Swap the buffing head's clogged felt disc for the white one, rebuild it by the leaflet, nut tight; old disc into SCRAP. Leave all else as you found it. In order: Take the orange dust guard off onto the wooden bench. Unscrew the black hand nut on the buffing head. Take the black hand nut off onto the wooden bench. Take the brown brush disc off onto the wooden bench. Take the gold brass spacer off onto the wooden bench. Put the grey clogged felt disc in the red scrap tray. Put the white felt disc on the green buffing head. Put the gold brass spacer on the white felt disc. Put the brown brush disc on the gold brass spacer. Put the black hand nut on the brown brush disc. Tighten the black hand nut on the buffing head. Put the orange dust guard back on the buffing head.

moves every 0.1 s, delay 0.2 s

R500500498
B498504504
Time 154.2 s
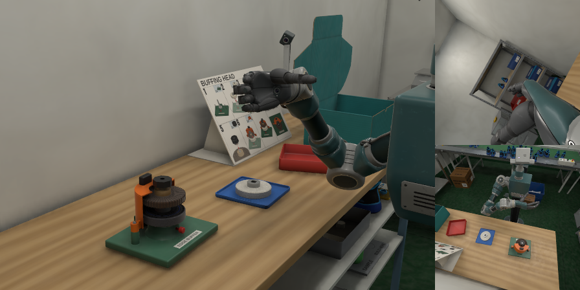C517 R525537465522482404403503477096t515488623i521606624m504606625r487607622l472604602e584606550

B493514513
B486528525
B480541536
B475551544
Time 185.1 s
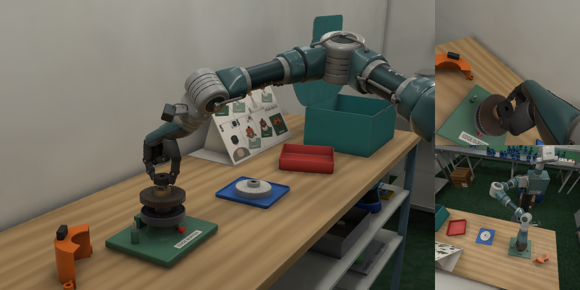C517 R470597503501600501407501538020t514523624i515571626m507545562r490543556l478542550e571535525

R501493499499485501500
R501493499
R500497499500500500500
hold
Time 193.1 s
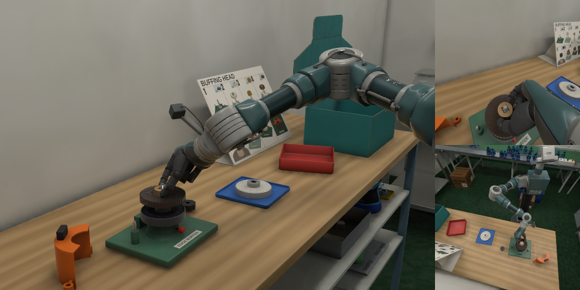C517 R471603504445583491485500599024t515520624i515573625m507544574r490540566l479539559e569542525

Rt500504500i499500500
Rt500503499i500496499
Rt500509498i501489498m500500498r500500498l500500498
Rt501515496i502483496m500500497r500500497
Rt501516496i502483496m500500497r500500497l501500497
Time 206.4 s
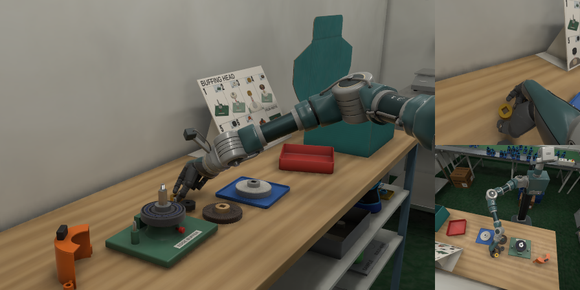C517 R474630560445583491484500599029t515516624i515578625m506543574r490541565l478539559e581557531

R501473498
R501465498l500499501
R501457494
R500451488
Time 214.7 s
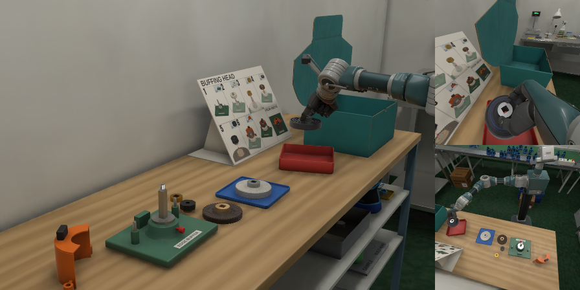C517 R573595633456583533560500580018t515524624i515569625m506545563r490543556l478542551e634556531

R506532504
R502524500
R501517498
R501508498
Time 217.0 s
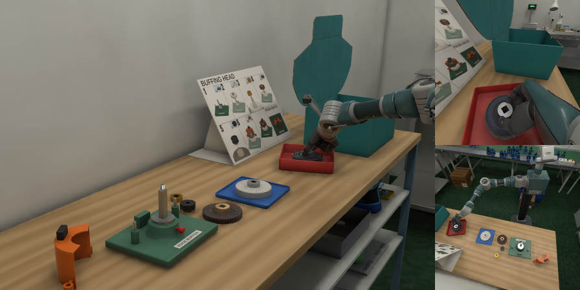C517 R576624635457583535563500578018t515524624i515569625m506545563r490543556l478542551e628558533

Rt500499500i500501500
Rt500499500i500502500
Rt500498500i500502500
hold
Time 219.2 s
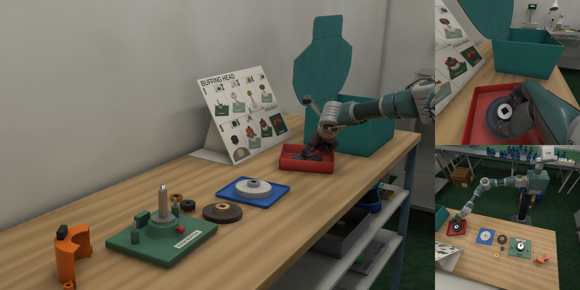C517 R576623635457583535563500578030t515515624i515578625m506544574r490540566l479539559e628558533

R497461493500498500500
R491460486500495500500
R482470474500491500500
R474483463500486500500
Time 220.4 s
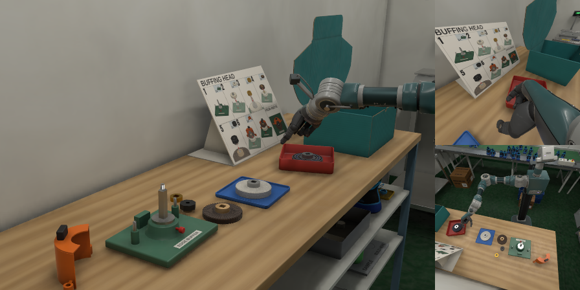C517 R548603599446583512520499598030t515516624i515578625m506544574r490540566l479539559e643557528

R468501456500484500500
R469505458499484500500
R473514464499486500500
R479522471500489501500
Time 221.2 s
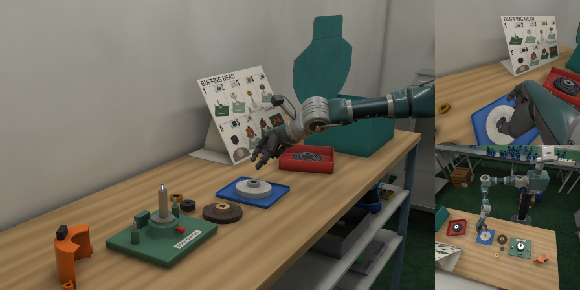C517 R528614574445583492486500599030t515516624i515578625m506544574r490540566l479539559e638557530

R501507498
hold
hold
R500499499
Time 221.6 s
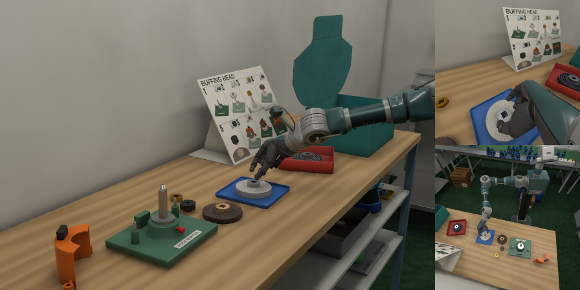C517 R528619573445583492485500599030t515516624i515578625m506544574r490540566l479539559e636557531

R500500499
R500503499
R500507498
R500511497500499500500
R500512497
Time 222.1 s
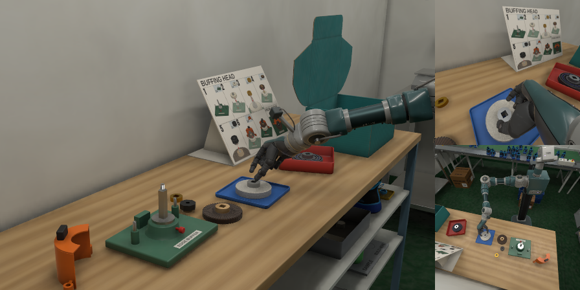C517 R527621573445583491485500599030t515516624i515578625m506544574r490540566l479539559e635558531

R500510498
R501508499
R501504499
hold
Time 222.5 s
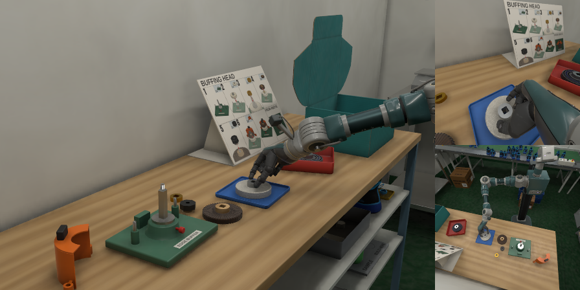C517 R527625573445583491484500599030t515516624i515578625m506544574r490540566l479539559e634558531

hold
Rt500502500i500497500
Rt500504500i500495500
Rt500504500i500495500
Rt500504500i500495500
Rt500503500i500494500
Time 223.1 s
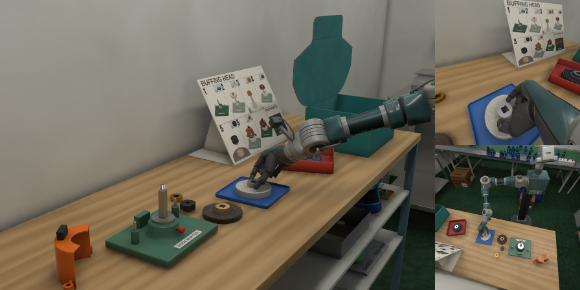C517 R527626573445583491484500599026t515518624i515574626m506544574r490540566l479539559e634558531

Rt500503500i500494500
Rt500503500i500499500
Rt500499500i500497499
Rt500505499i501491498
Rt501512497i502485496m500500497r500500497l500500498
Rt501512498i502487497l501500497
Rt500507499i501493499m500500497r500500497
Rm500500497r500500497l501501498
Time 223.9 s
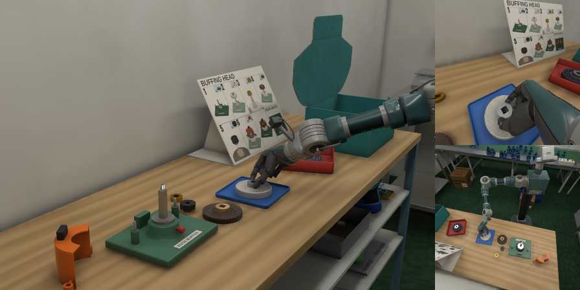C517 R527626573445583491484500599019t515522624i515568625m506544573r490540565l479539559e634558531

Rm500500497r500500497l500500498
Rm500500497r500500497l500500498
hold
Rm500500497r500501498l500501498
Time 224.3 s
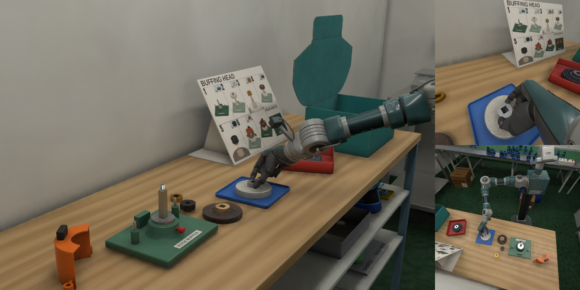C517 R527626573445583491484500599019t515522624i515568626m507544569r490540561l479540555e634558531

hold
R500499499
Rm500501498r499501499l500501499
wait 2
R500492498t501507499r500501499
R499484496
R494477490
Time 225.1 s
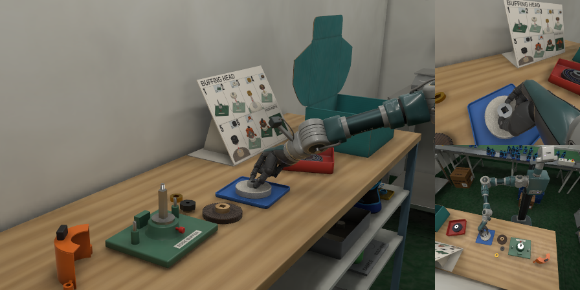C517 R527626573445583491484500599019t515522624i515568626m507545563r490541558l478541552e634558531

R488475482
R480473473t501508499i501491498r500501499l500500499
R476471466t501510498i501489497
R473469462t502512498i502488497
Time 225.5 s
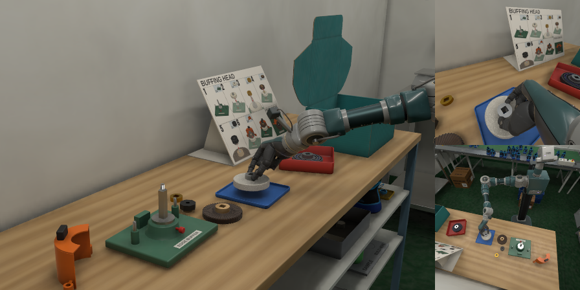C517 R523617568445583491484500599019t515523624i515568626m507545563r490542557l478541552e633557532

R472469461t502514497i502486496
R471469461t502515497i502485496
R471469460t502516496i502484495m500500499
R470471460t501518496i502483495
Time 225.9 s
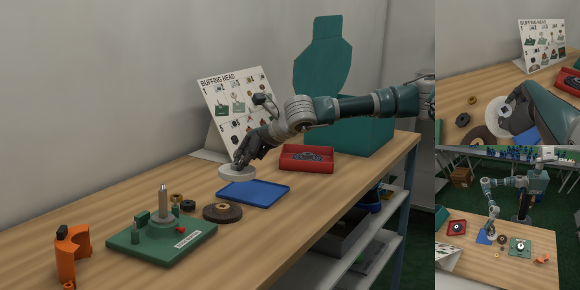C517 R513606555445583491485500599018t516523624i516567625m507545563r490543556l478541551e627557533

R470474459
R469479457
R468482456
R466489455e453487495
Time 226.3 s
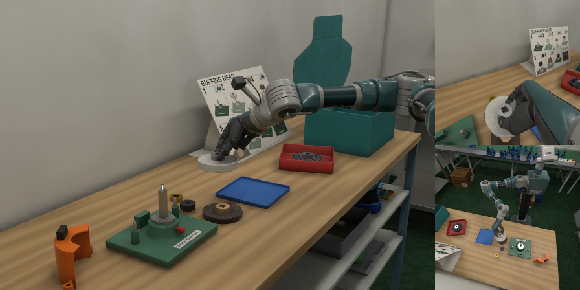C517 R500595540445583491485500599017t515524624i515566625m507545562r490543556l478541551e613556535

R466494455e451486492
R467498456
R470502459
R475502465
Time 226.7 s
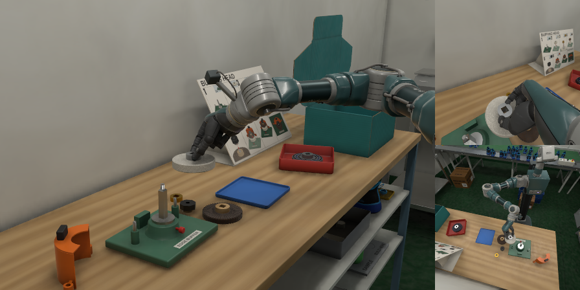C517 R483590520444583491485500599016t515524624i515566625m507545562r490543556l478541551e587552533

R480502471
R486501479
R490501485
R495500492
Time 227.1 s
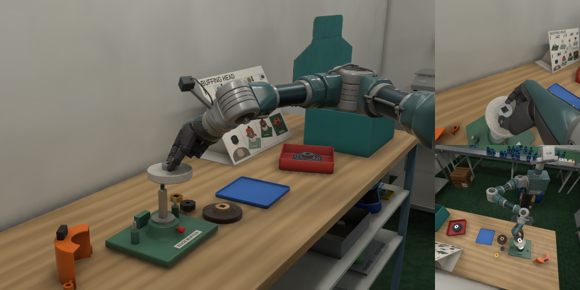C517 R473591506444583491485500599016t515524624i515566625m507545562r490543556l478541551e574552528

hold
hold
hold
R501499498
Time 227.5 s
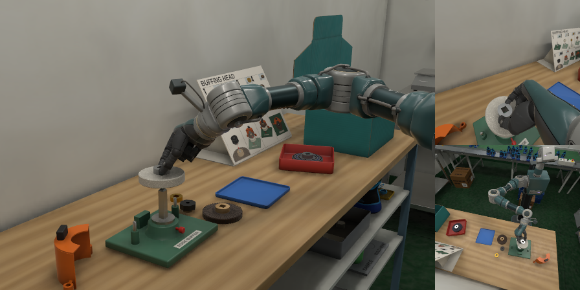C517 R471591504444583491485500599016t515524624i515566625m507545562r490543556l478541551e572552528

R501500498
R501501499
R501502500
R501503499
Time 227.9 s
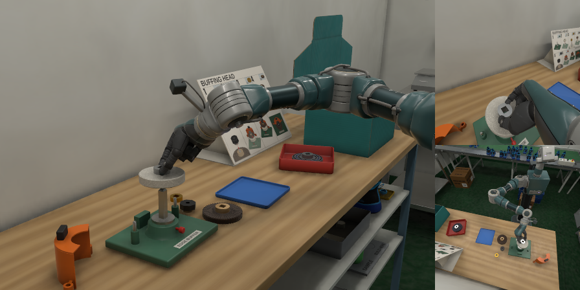C517 R471591504444583491485500599016t515524624i515566625m507545562r490543556l478541551e572552528

R501505499
R501505498
R501505499
R501505498
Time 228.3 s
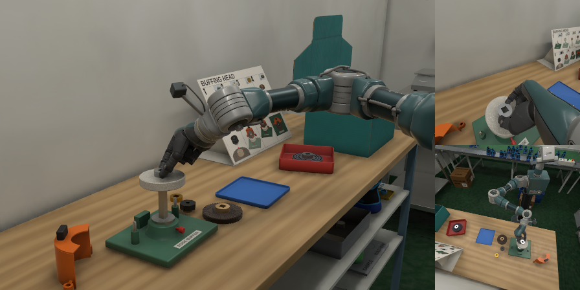C517 R471593504444583491484500599016t515524624i515566625m507545562r490543556l478541551e572553528

R500505499
R500505498
R501505499
R501505499
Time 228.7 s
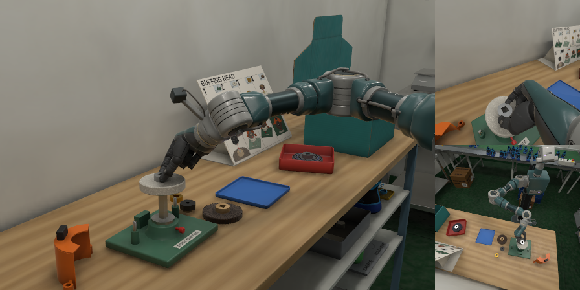C517 R471595504444583491485500599016t515524624i515566625m507545562r490543556l478541551e572554528

R501505499
R501507499
R501509499
R500505498
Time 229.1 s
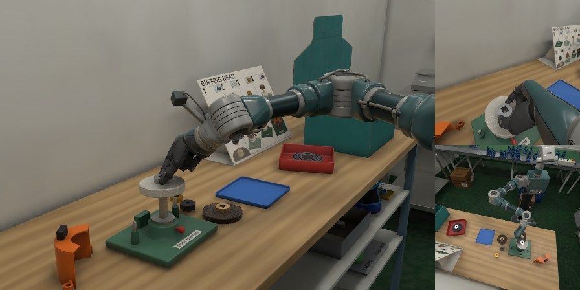C517 R471597504444582491484500599016t516524624i515566625m507545562r490543556l478541551e572555528

R501504498
R501505498
R501505499
R500505499
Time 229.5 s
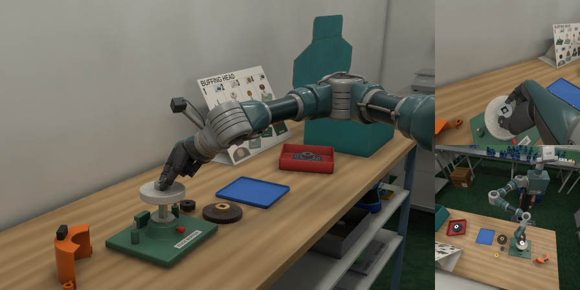C517 R471600504444583491484500599017t515524624i515567625m507545562r490543556l478541551e572556528

R500505499
R501505498
R501505499
R501505499
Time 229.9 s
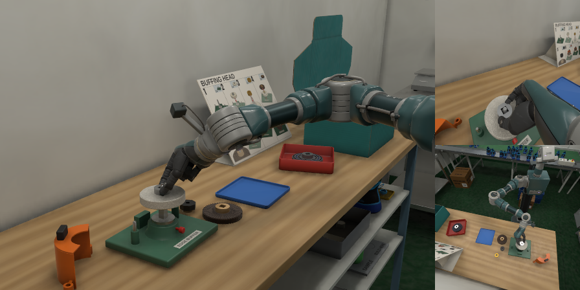C517 R471603504444583491484500599018t515523625i515567625m507545562r490543556l478541551e572557528

R501505499
R501505499
R500505498
R500505498
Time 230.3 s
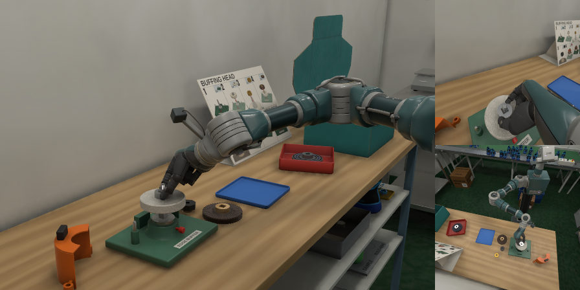C517 R471605504444583491484500599018t515523625i515568625m507545562r490543556l478541551e572558528

R500504499
R501504499
R501505499
R500506499
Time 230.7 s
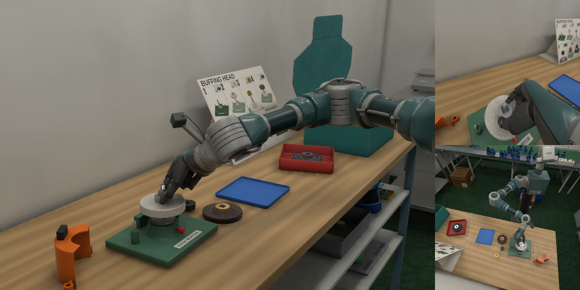C517 R471608504444583491484500599018t515523625i515568625m507545562r490543556l478541551e571559527

R500505499
R501505499
R501506499
R501505499
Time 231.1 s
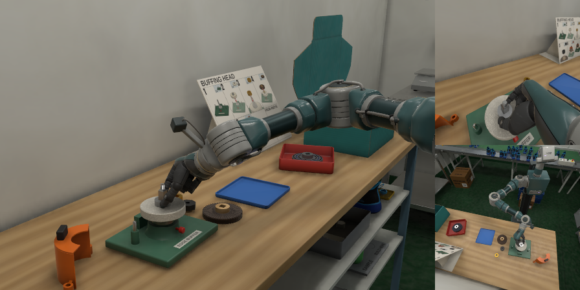C517 R471610504444583491484500599018t515523625i515568625m507545562r490543556l478541551e571561527

R500503498t500509498i501491498
Rt500501500i500499500
Rt500499500i500501500
R501499499t500499500i500501500
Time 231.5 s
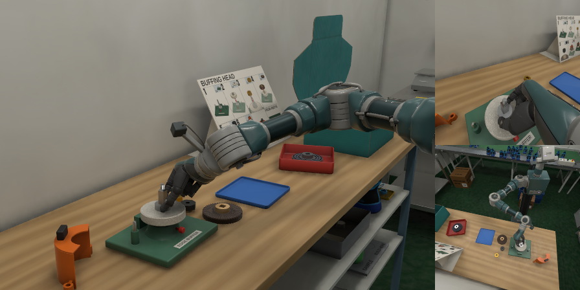C517 R471612504444583491484500599019t515522625i515568626m507545562r490543556l478541551e571561527

Rt500498500i500502500
Rt500498500i500502500
Rt500497500i500503500
Rt501500500m500499504r500499502l500500502
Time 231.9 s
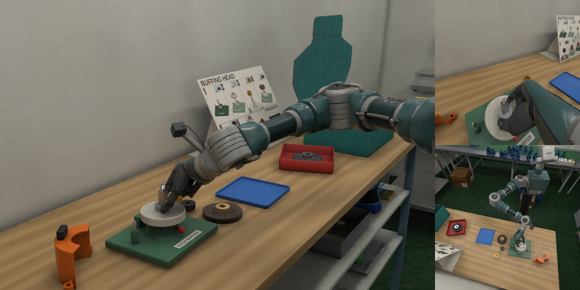C517 R471612504444583491484500599025t514519625i514572626m507545562r490543556l478541551e571562527

Rm500499506r500498506l500499503
Rt500502500m500500507l501498506
Rt500497500i501505500m500500506
R501497499t500495500i501506500m500500505r500500502l500500503
R501496499m500500504r500500502l500500502
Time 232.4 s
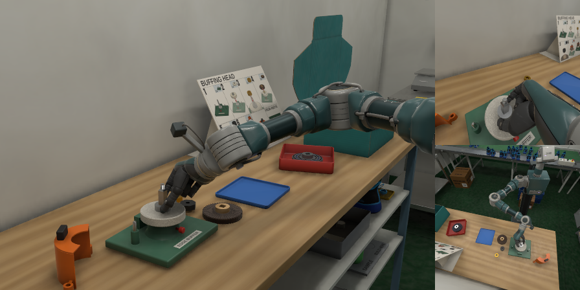C517 R471612504444583491484500599024t515519625i514574626m507544569r490541562l478540556e571561527

Rr500500502
Rr500500502
Rr500500502l501500501
hold
R500495499t500504499i500497499
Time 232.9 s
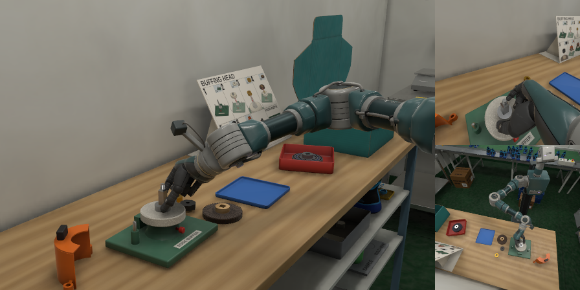C517 R471611504444583491484500599032t515515625i515579626m507544574r490540565l479539559e571561527

R500488498t500509499i500492499m500500498r500500499l500500499
R501478498t500503500i500497500m499500500r500499500l500499500
R501469498t500498500i500502500r500500501e501483502
R501465506m500500501r500500501l500500501
R501467519
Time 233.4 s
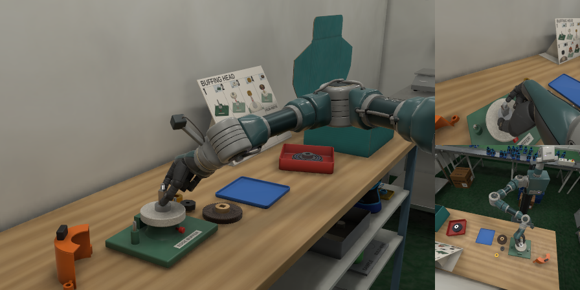C517 R471605504444583491484500599024t515520624i515574625m506544573r490540565l479539559e572557528

R502477535
R502489547
R503497555
R503499557
